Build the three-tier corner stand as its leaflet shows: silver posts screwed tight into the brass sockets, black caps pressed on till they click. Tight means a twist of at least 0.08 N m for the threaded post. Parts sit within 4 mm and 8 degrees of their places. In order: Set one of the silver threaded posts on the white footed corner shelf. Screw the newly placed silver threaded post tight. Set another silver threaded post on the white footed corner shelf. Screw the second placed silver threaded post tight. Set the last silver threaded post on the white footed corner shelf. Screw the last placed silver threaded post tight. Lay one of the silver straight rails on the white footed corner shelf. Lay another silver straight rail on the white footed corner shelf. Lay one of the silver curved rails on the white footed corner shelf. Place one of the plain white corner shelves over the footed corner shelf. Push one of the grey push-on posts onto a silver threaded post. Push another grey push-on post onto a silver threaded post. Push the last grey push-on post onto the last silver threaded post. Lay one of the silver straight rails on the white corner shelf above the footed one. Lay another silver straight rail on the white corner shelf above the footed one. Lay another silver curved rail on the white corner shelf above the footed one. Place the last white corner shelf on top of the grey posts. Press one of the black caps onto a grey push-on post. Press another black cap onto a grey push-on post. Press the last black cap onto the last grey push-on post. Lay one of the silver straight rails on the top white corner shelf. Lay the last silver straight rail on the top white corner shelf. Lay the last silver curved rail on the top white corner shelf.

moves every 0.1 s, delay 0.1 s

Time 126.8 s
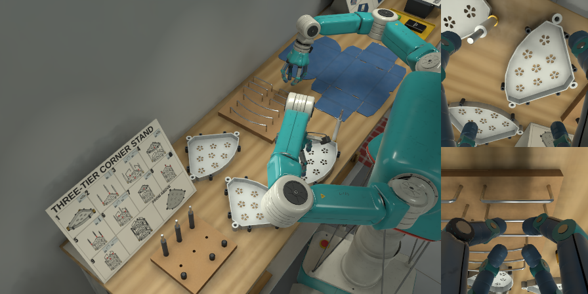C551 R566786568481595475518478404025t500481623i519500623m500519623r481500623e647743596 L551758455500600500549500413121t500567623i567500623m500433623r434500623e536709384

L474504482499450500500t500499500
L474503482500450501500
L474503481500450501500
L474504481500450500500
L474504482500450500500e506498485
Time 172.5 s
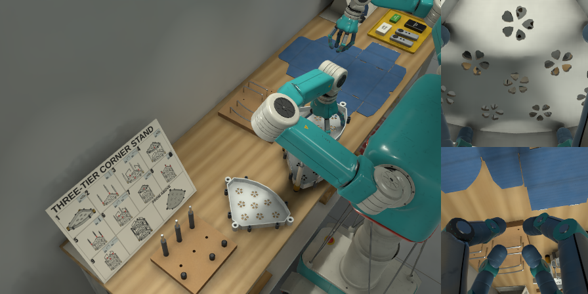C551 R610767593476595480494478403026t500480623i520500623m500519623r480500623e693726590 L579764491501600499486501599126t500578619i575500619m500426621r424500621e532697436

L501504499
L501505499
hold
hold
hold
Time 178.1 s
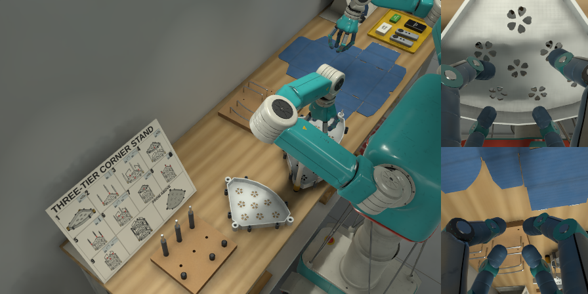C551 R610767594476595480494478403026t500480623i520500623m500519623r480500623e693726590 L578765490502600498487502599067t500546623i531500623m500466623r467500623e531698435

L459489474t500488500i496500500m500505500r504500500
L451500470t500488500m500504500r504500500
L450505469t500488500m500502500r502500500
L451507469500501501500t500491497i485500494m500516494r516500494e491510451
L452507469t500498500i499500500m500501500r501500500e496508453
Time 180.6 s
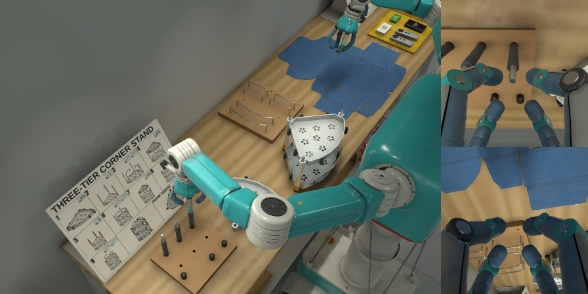C551 R610767593476595480494478403026t500480623i520500623m500519623r480500623e694726590 L476772426500600500488500599034t500523623i524500623m500477623r477500623e526714374

L501519498
L501524498500501500500
L502525498
L502524499
L501520500
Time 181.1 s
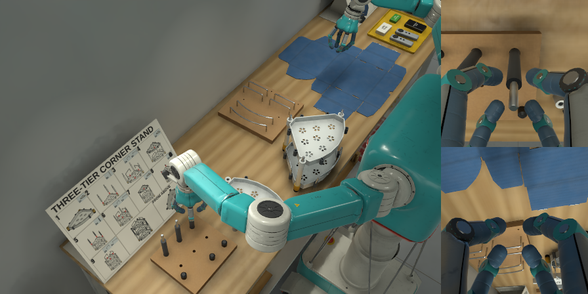C551 R610767593476595480494478403026t500480623i520500623m500519623r480500623e693726590 L476785426500600500488500599034t500523623i524500623m500477623r477500623e525717374

L501514500
L501507499e499500502
hold
hold
L500498500
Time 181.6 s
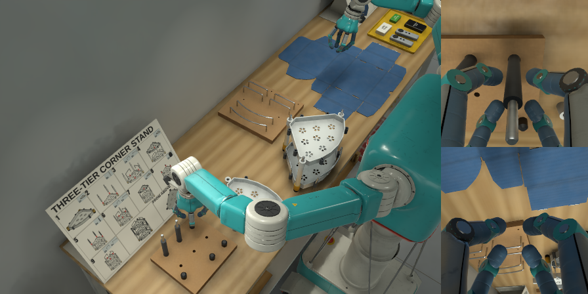C551 R610767593476595480494478403026t500480623i520500623m500519623r480500623e693726590 L476790426500600500488500599034t500523623i524500623m500477623r477500623e525719374

Lt500496500i496500500m500503500r504500500
Lm500504500r505500500
Lt500496500i495500500
Lt500496500i495500500m500504500r505500500
Lt500496500i495500500m500504500r505500500
Lt500496500i495500500m500504500r505500500
Lt500496500i495500500m500504500r505500500
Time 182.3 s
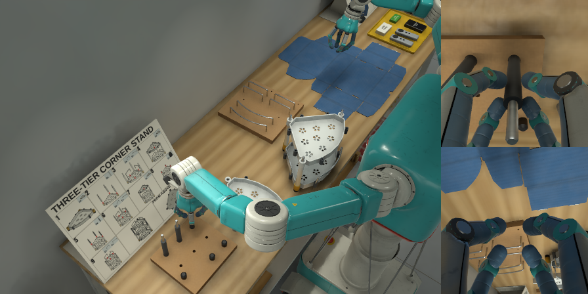C551 R610767593476595480494478403026t500480623i520500623m500519623r480500623e693726590 L476790426500600500488500599023t500517623i518500623m500481623r483500623e525719374

Lt500496500i495500500m500504500r505500500
Lt500496500i495500500m500504500r505500500
Lt500495500i499500500m500505500r501500500
Lt500501500m500505500
Lt500498498i494500497m500503498r506500497
Lt500494496i489500494m500508495r511500494
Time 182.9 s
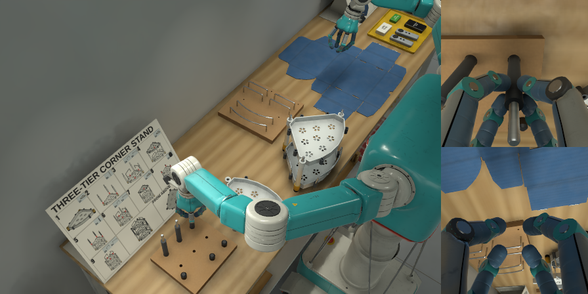C551 R610767593476595480494478403026t500480623i520500623m500519623r480500623e693726590 L476790426500600500488500599013t500513624i514500624m500486624r487500624e525719374

Lt500490495i485500492m500511493r516500492
Lm500512493
Lm500511494
Li486500493
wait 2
L501491500
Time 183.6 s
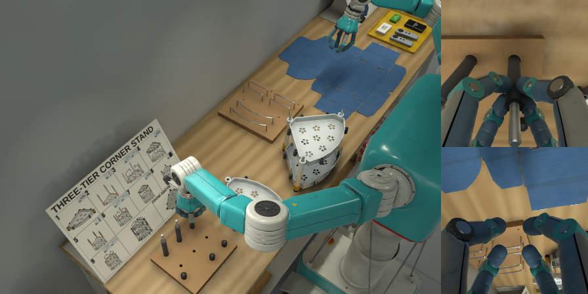C551 R610767593476595480494478403026t500480623i520500623m500519623r480500623e693726590 L476790426500600500488500599011t500512623i512500623m500488622r488500623e525719374

L501483500
L501477500
L503472501
L511464507500501500500
L521461515500502500500
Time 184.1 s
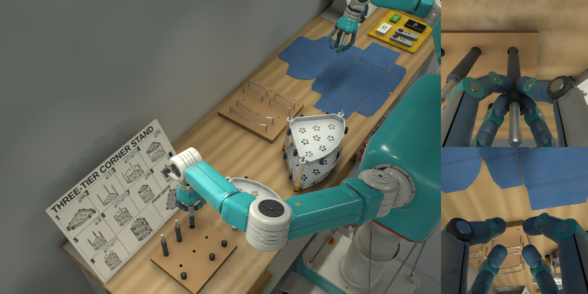C551 R610767593476595480494478403026t500480623i520500623m500519623r480500623e693726590 L478780427500600500489500599011t500512623i512500623m500488622r488500623e526716373

L533466523500504500500
L542475529500505500500
L546480531500505500500e501489506
L547482532500505500500e499489510
L548482532501505499500e498489514
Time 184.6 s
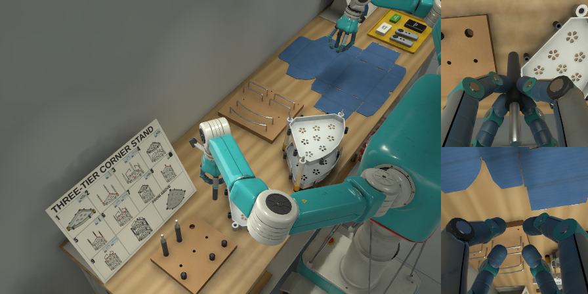C551 R610767593476595480494478403026t500480623i520500623m500519623r480500623e693726590 L498765441499600500497500600011t500512623i512500623m500488622r488500623e527710374

L548482532501505499500e497490517
L548482532500505499500
L547483532500506499500
L547483532501506500500
L548482532501505500500t500491495i486501493r514501492
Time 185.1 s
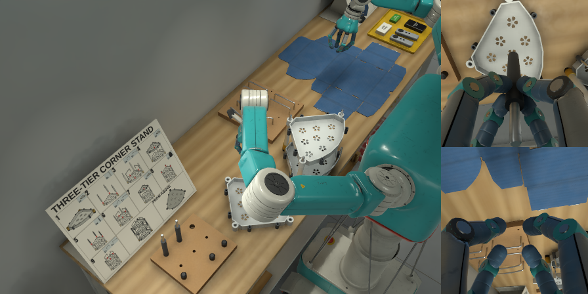C551 R610767593476595480494478403026t500480623i520500623m500519623r480500623e693726590 L523756459500600500507500600011t500512623i512500623m500488622r488500623e525704385

L548482532500505499500i486501493r514501492e500485538
L548482532500505499500i486501493r514501492e503484541
L547482532500505500500i486501493r514501492e506484542
L547482532500506500500i486501493r514501493
L547482532501506499500i486502493r514502493
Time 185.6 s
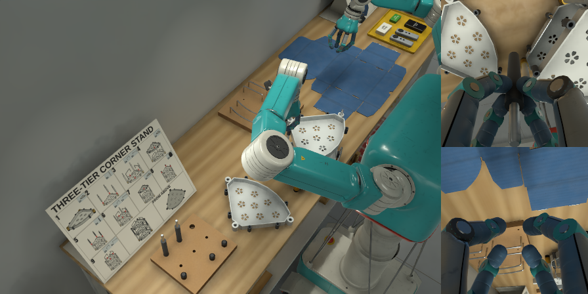C551 R610767593476595480494478403026t500480623i520500623m500519623r480500623e693726590 L549747477499600500517500599011t500512623i512500623m500488622r488500623e526696406

L547482532501505499500i486502493r514502493
L547482532500505500500i486502492r514502492
L548482532500505500500i486502492r514502492e525485544
L548483532501505500500i486502493r514502492e529485542
L547483531501505500500i486502493r514502492e532488540
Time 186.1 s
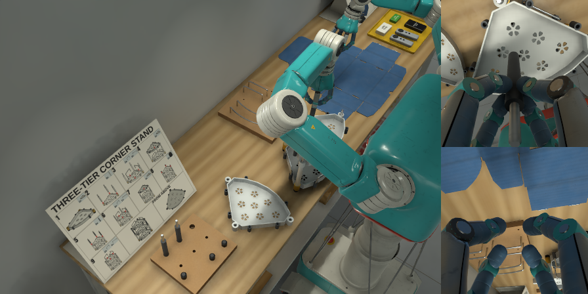C551 R610767593476595480494478403026t500480623i520500623m500519623r480500623e693726590 L575738495500600500527500596011t500512623i512500623m500488622r488500623e535689431

L547482531500506500500i486502493r514502492e535491539
L545484531500506500500i486502493r514502493e536493537
L540494527501504500500i486502493r514502493
L533505521501503500500i486502493r514502493
L520512512i486502492r514502492
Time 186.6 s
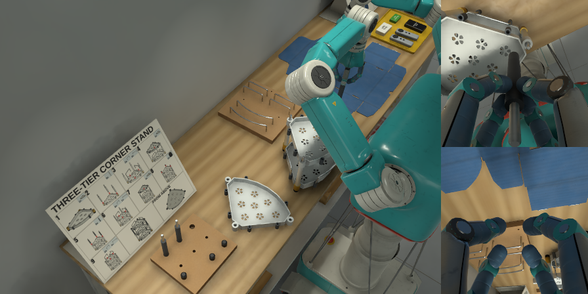C551 R610767593476595480494478403026t500480623i520500623m500519623r480500623e694726590 L598733512500600500536500593011t500512623i512500623m500488622r488500623e553684452

L507514504501501499500i486502492r514502492
L501510499i486502492r514502492
Li486502493r514502492
Li486502493r514502492
Li486502493r514502492
